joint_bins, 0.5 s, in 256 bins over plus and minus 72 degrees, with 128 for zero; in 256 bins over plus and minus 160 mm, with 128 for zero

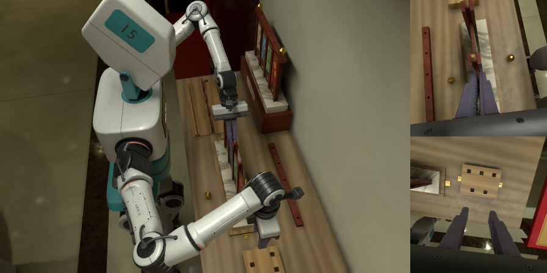R joints 128 75 -107 96 -78 109 18, 402 -449 1096, 0 0 -100, 6 -100 0, 40. L joints 120 26 -118 115 -65 42 -12, 385 -20 990, 3 -44 -90, -100 -6 0, 5. Torso joints 375. Base. Camera 261 -856 2029, 1 65 -76, 99 -9 -6

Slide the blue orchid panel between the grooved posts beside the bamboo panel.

128 128 128 128 128 128 128 79 128 128 128 128 128 128 128 50 128 128 128 128
